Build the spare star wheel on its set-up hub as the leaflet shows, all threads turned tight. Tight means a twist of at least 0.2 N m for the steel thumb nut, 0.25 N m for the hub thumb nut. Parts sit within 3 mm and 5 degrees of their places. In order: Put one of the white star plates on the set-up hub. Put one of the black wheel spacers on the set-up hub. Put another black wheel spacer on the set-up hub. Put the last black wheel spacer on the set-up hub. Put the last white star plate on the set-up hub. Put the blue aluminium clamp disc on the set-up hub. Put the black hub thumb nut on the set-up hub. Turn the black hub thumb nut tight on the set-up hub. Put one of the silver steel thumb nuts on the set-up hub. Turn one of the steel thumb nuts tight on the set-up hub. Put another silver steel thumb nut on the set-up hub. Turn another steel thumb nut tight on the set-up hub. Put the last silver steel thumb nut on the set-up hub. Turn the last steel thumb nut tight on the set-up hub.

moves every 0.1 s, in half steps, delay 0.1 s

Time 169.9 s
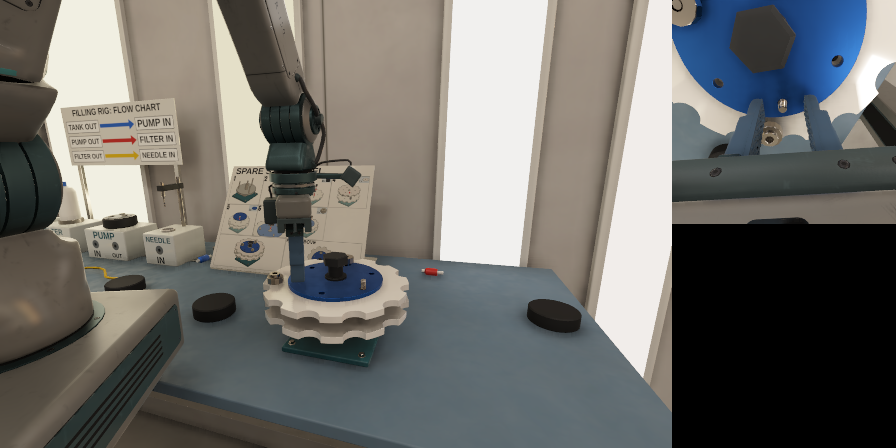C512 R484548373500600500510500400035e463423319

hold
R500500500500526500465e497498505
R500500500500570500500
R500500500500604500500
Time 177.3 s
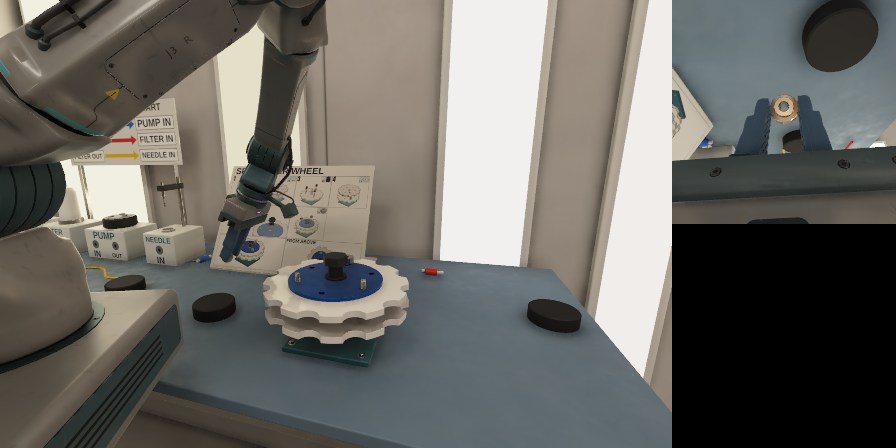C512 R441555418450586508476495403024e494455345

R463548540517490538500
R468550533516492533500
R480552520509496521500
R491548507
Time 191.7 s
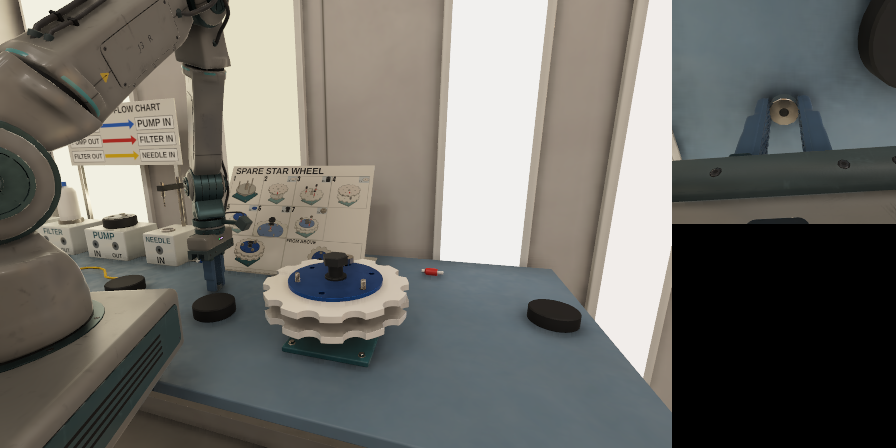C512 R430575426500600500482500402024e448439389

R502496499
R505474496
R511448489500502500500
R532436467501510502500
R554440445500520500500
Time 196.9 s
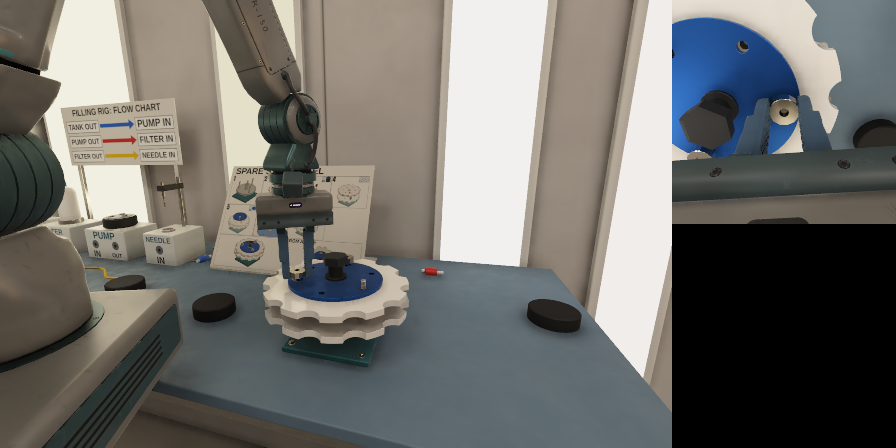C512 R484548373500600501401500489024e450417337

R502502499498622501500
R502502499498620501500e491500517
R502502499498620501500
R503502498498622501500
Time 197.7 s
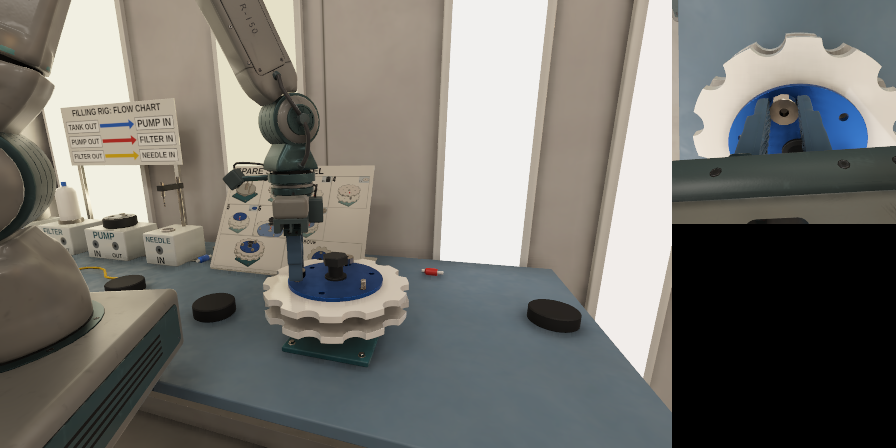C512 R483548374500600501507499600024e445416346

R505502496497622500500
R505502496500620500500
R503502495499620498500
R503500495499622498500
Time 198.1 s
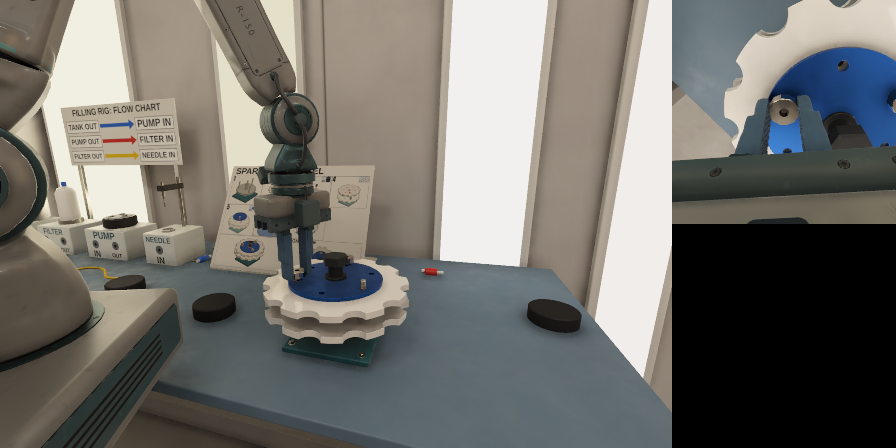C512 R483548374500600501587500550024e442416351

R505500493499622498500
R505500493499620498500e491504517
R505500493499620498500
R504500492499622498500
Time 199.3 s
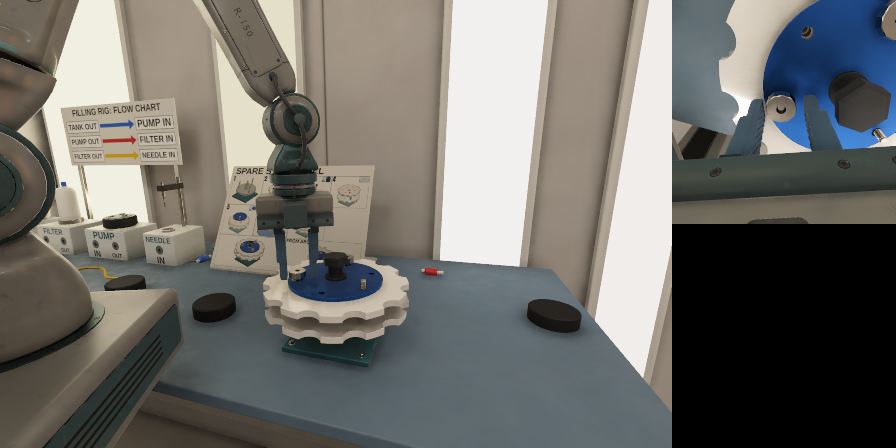C512 R484548373500600500597500523035e441416353

R498500501500376500500
R500500500501378502500e519500475
R500500500498378501500
R502500499500376500500
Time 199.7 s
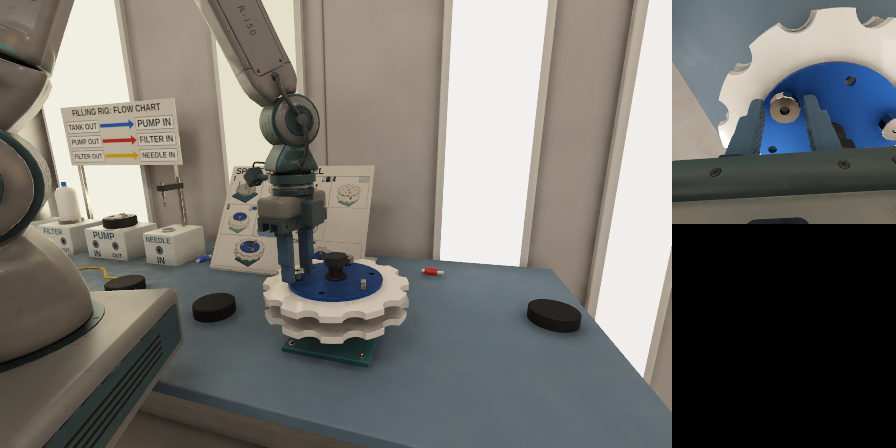C512 R484548373500600500543500591035e443416349

R500500500500376500500
R500500500500376500500
R500500500500376500500
R498500501500378500500
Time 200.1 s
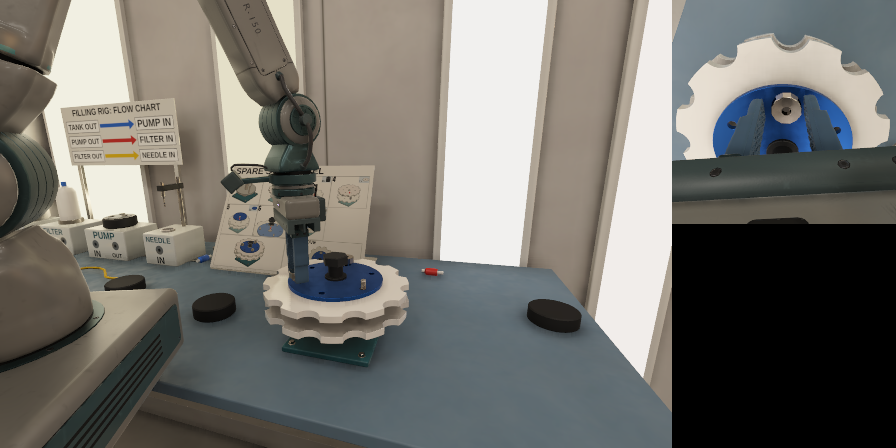C512 R484548373500600500445500584035e447416344

R498500501500378500500
R500500500500376500500e517504474
R500500500500376500500
R500500500500376500500
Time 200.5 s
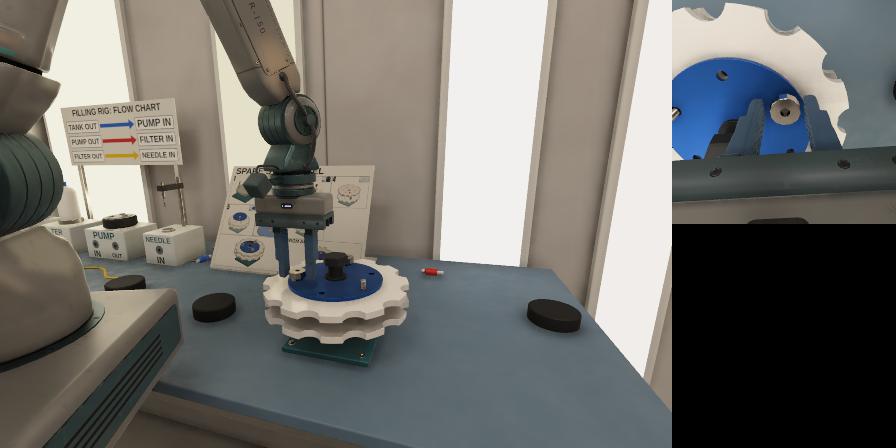C512 R484548373500600500400500510035e450417339

R498500501500376500500
R498500501500378500500
R500500500500378500500
R500500500502376499500
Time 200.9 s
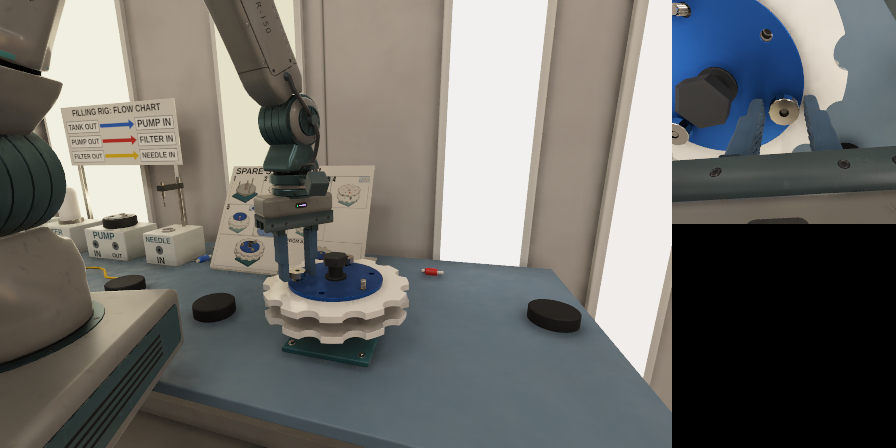C512 R484548373500600500422500437035e452417335

R500500500502384499500e522508467
R500500500500426500500
hold
R498500501500496500500
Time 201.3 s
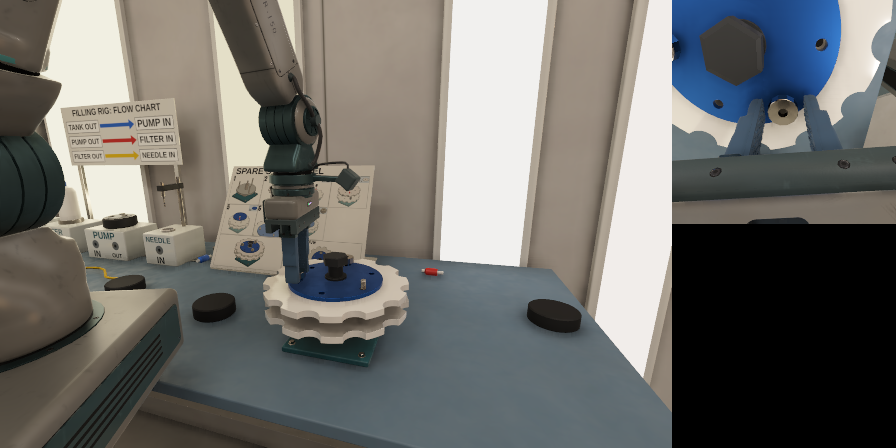C512 R484548373500600500478500402035e456419330

hold
R500500500500508500465
R502500499500550500500
R500500500500596500500
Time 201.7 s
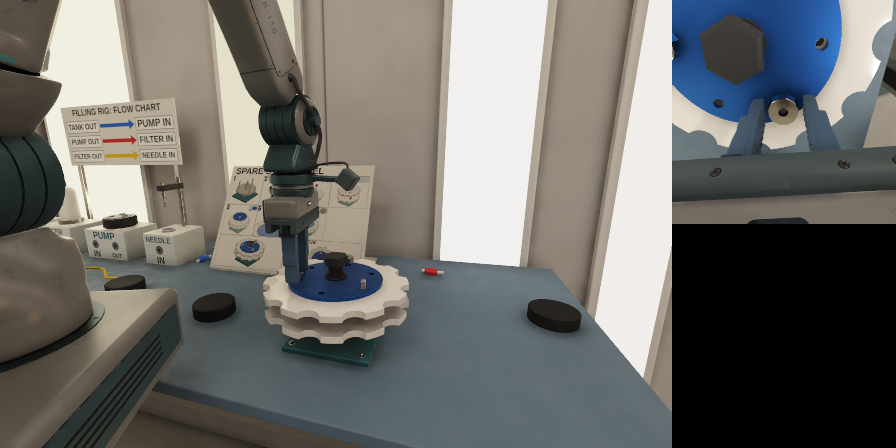C512 R484548374500600500466500406026e456418331

R500500497500620500500
R502500499498624501500
R502500499498624501500
R502500499500624500500
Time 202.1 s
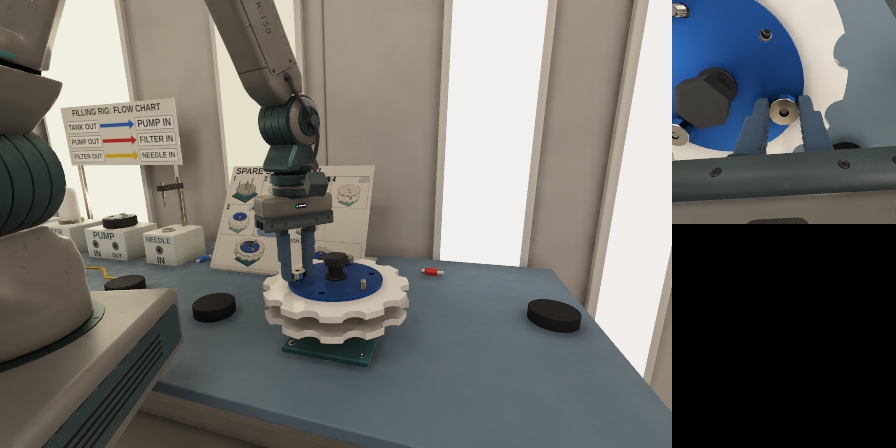C512 R484548374500600500410500456026e452417336

R502500499500624500500
R502500499498624501500e488498517
R502500499498624501500
R502500499500624500500
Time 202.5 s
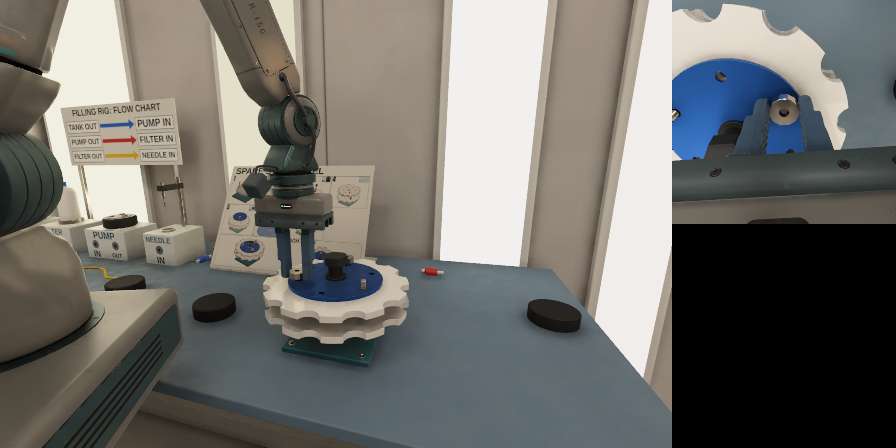C512 R484548374500600500415500553026e448417341

R503500498500624500500
R503500498500624500500
R503500498500624500500
R503500498500624500500
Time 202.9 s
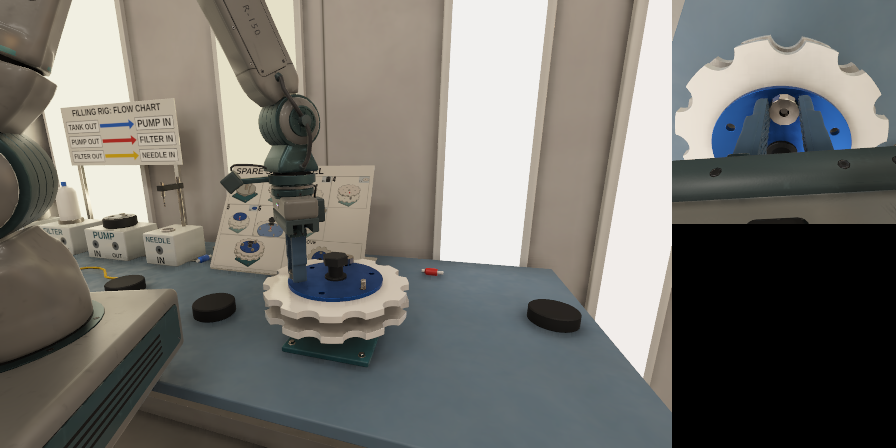C512 R484548374500600500489500599026e445416346

R503500498500624500500e491500515
R505500496500624500500
R503500495499624498500
R503500495499624498500
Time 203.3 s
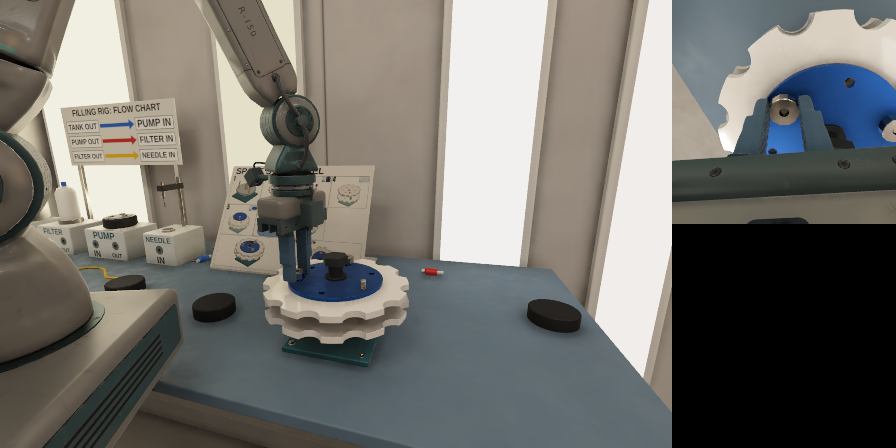C512 R484548374500600501571500571026e443416350

R503500495499624498500
R503500495499624498500e491502517
R503500495499624498500
R503500495500624500500
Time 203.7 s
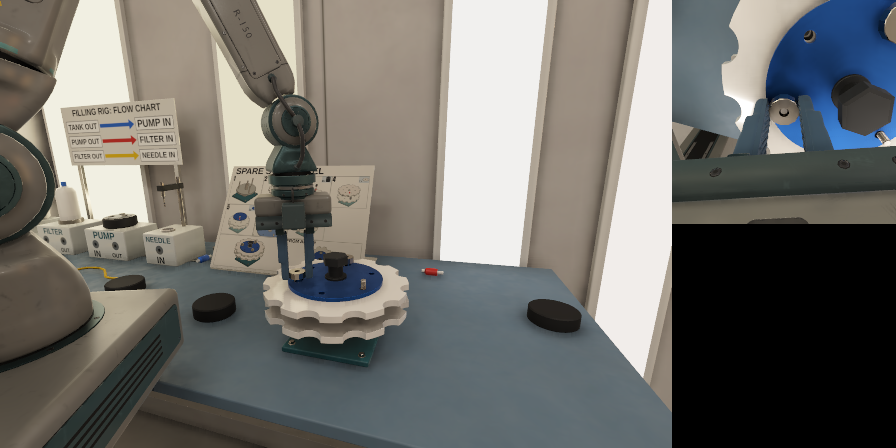C512 R484549374500600500599500489026e440417354

R503500495499624498500
R503498495499608498510
R503498495499526498509
R503500495499434498500
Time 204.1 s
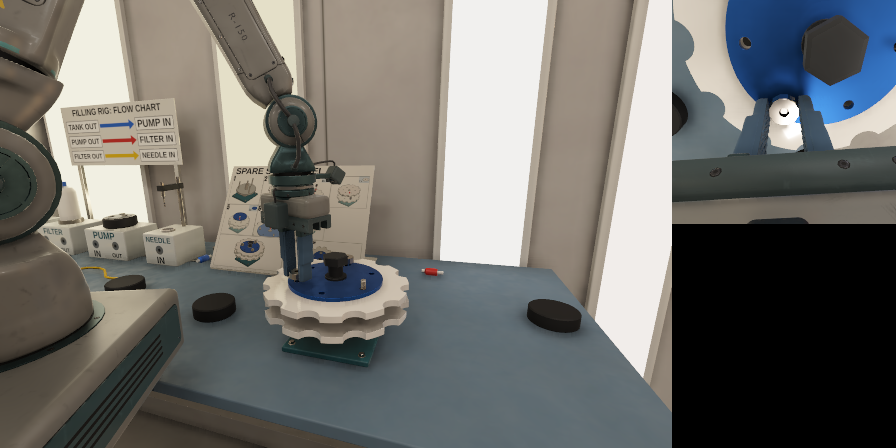C512 R484548374500600500574500433035e438417357

R500502497498386501500
R500500500498376501500
R498500501500376500500
R498500501500376500500
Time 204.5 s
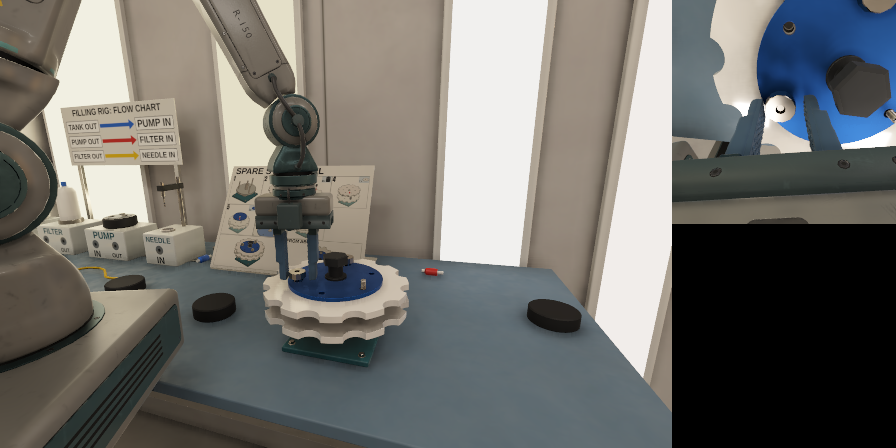C512 R484548373500600500600500501035e440417354

R498500501498376501500
R500500500498376501500e517500474
R500500500501376502500
R502500499501378502500
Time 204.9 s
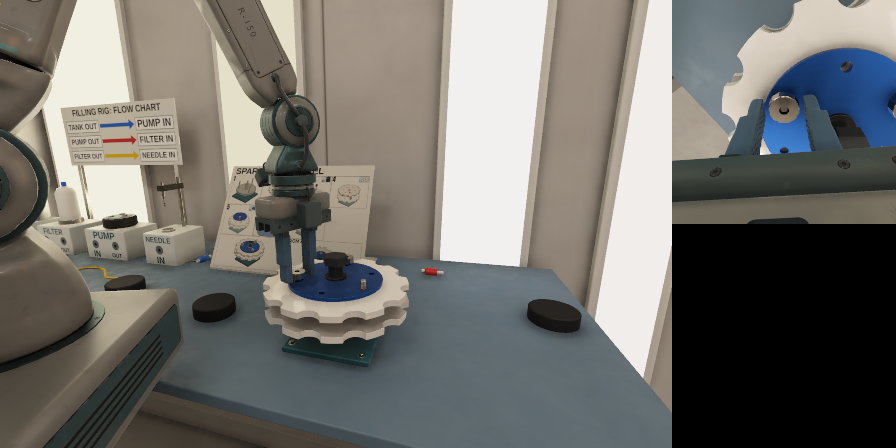C512 R484548373500600500552500585035e444416348

R500500500500378500500
R498500501500376500500
R498500501500376500500
R500500500500376500500
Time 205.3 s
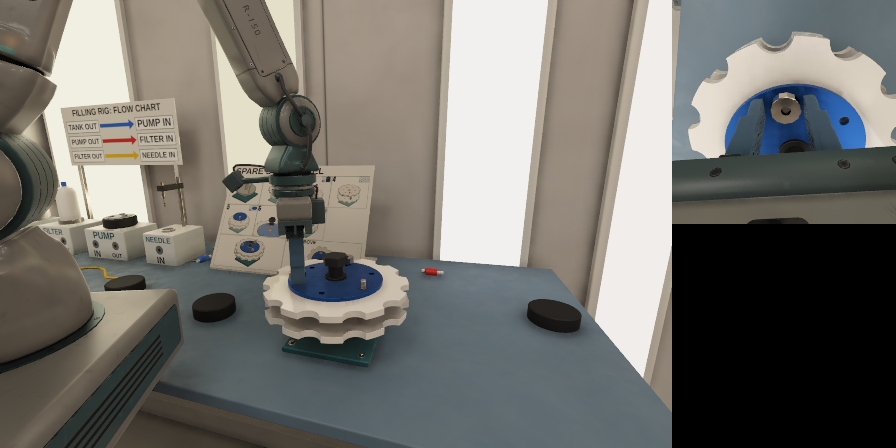C512 R484548373500600500466500594035e446416345

R500500500500376500500
R500500500500376500500
R500500500500376500500
R498500501500378500500
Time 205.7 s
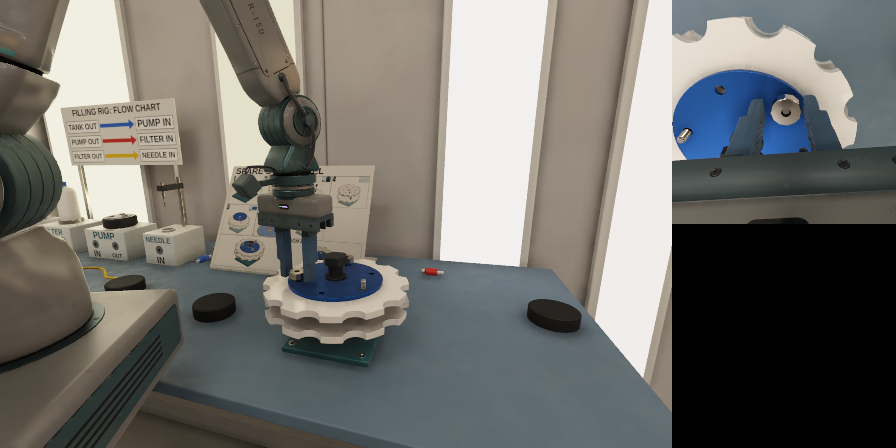C512 R484548373500600500409500542035e448417342

R498500501500378500500e520504474
R500500500500376500500
R502500499500376500500
R498500501500376500500
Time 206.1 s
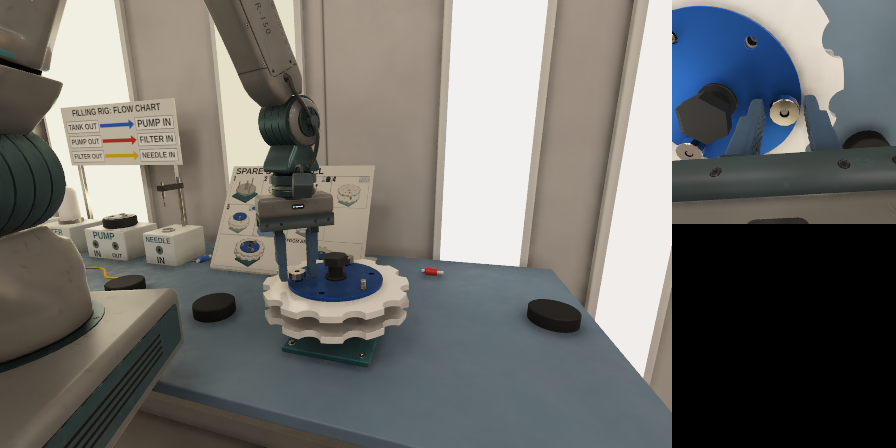C512 R484548373500600500416500445035e453418335

R498500501502378499500
R500500500502386499500
R500500500500426500500
hold
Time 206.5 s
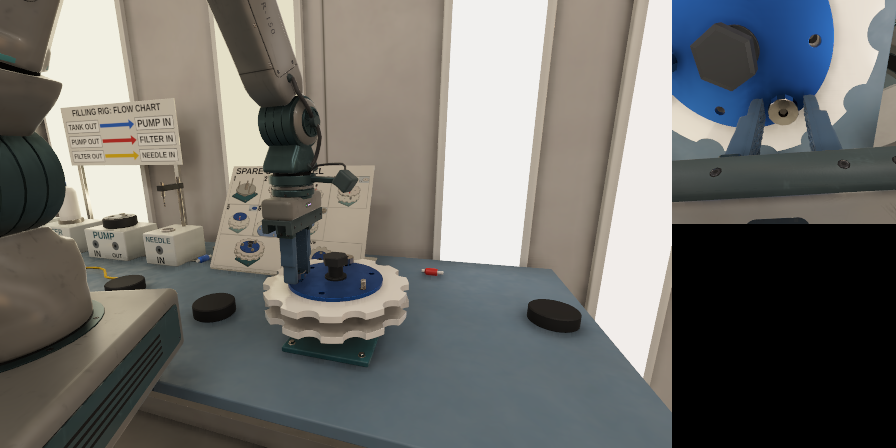C512 R484548373500600500473500404035e455418331

R500500500500496500500
hold
hold
R500500500500550500465
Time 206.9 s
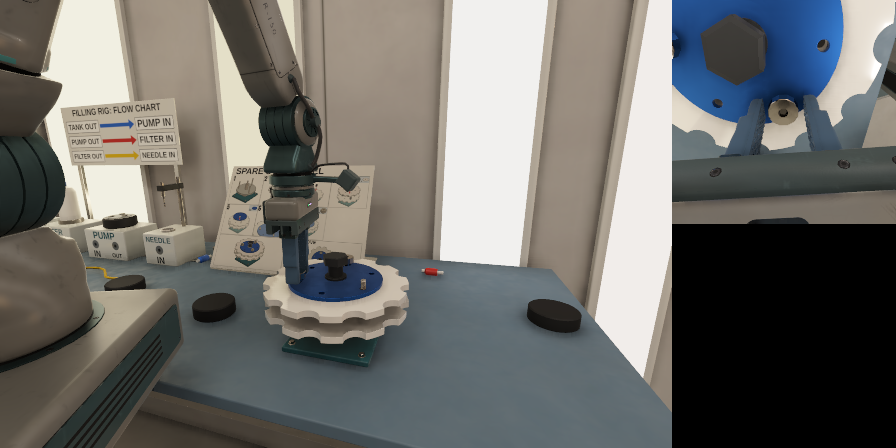C512 R484549373500600500479500402035e456419330

R500500500500600500500
R499500498498622501500
R499500498498624501500e485496522
R500500500500624500500
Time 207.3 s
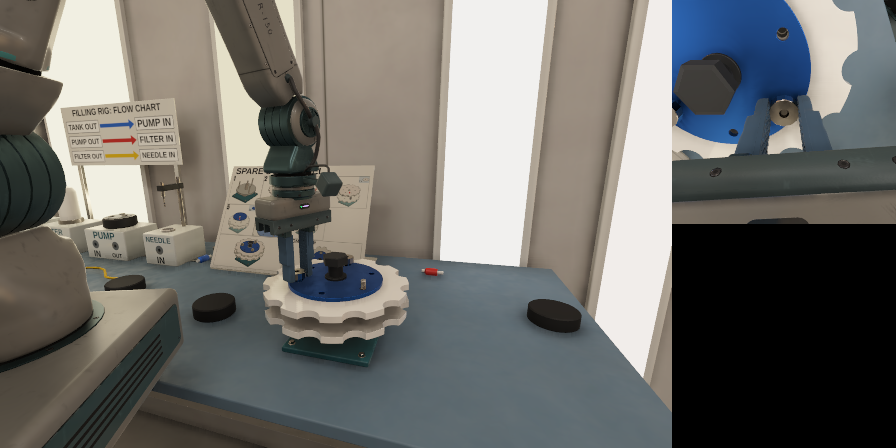C512 R484549373500600500422500437024e453418335

R500500500500624500500
R500500500500624500500
R502500499498624501500
R502500499498624501500
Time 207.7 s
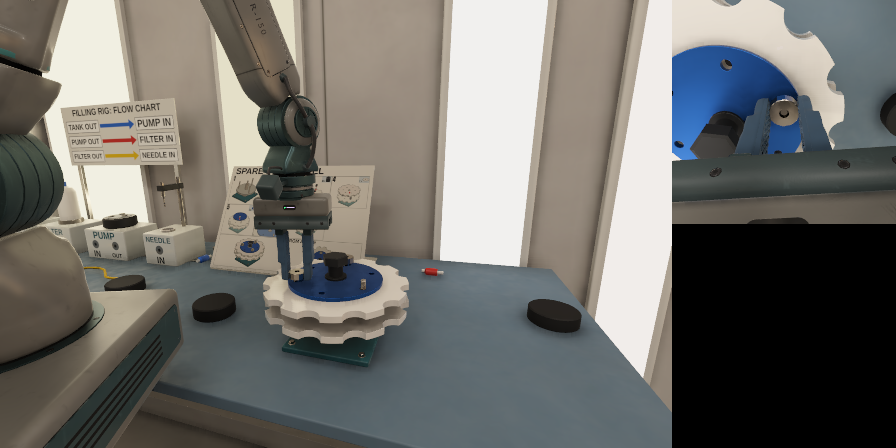C512 R484549373500600500403500522024e450417339

R502500499500624500500
R503500498500624500500e490498516
R503500498500624500500
R503500498500624500500
